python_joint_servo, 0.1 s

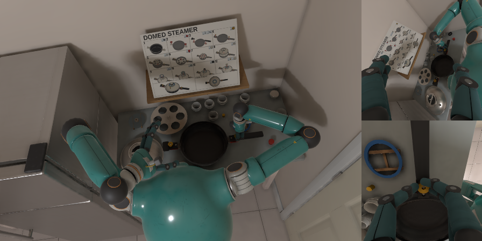R joints 63 92 -46 130 -84 87 56, 347 -317 947, -2 -1 -100, -100 1 2, 11, tips 0 -15 144, 12 5 143, -12 22 148. L joints 160 49 -24 117 -68 110 -48, 102 9 1434, 70 -55 -45, -67 -29 -68, 126, tips 0 75 145, 12 -74 147, -12 -74 147. Torso joints 461. Base. Camera -279 -93 2178, 53 5 -85, -11 -99 -12
right.servo_j([1.096, 1.613, -0.806, 2.267, -1.472, 1.515, 0.973])
right.gripper.move(0.011)
right.move_thumb(0.000, -0.015, 0.144)
right.move_index(0.012, 0.005, 0.143)
right.move_middle(-0.012, 0.022, 0.148)
left.servo_j([2.788, 0.847, -0.410, 2.047, -1.183, 1.912, -0.833])
left.gripper.move(0.126)
left.move_thumb(0.000, 0.075, 0.145)
left.move_index(0.012, -0.074, 0.147)
left.move_middle(-0.012, -0.074, 0.147)
torso.move(0.461)
base.move(0.000, 0.000, 0.000)

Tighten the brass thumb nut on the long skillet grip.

right.servo_j([1.119, 1.627, -0.832, 2.277, -1.467, 1.486, 1.316])
right.gripper.move(0.000)
right.move_thumb(0.000, -0.012, 0.143)
right.move_index(0.012, 0.013, 0.146)
right.move_middle(-0.012, 0.010, 0.144)
left.servo_j([2.799, 0.846, -0.410, 2.040, -1.183, 1.918, -0.836])
torso.move(0.459)
